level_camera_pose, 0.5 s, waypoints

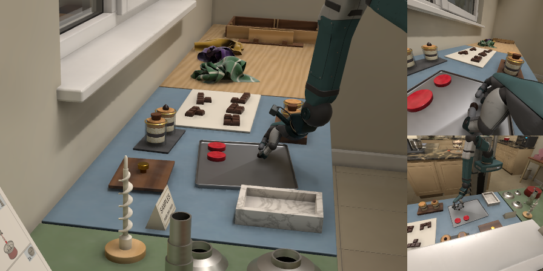R 179 647 1722, -56 83 3, 6 0 100, 16, tips 17 26 106, 17 69 108, 6 44 74. Camera 1439, 1 33 94, 100 -4 0
R545662680444583503506500600016t500500500i500500500m500500500

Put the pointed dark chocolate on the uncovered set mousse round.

R544665680444583503505500600011t500504500i500495500
